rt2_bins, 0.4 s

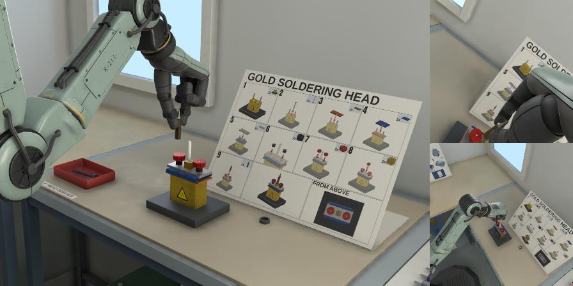R 533 154 1059, 5 1 -100, 98 17 5, 0, tips 20 44 149, 22 70 150, 8 54 76, -13 51 68. Camera -101 -682 1360, 63 71 -32, 76 -65 4

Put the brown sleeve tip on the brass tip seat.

0 139 114 129 128 128 128 255 128 128 128 128 128 128 128 128 128 128 128 128
